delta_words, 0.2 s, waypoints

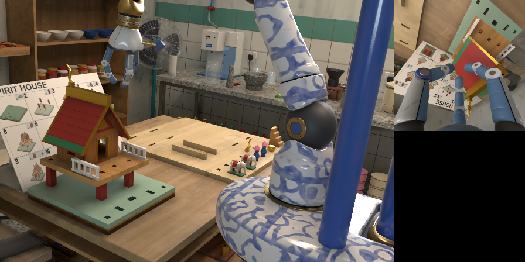R -189 243 1167, -11 99 8, -54 0 -84, 23, tips 0 -19 146, 17 10 147, -17 10 146. Base. Camera 555, 2 30 95, 100 -8 0

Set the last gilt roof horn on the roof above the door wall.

R right 131 down 49 away 90 tipnear 6 cw 43 tipright 3t500500500i500500500m500500500 B500501500
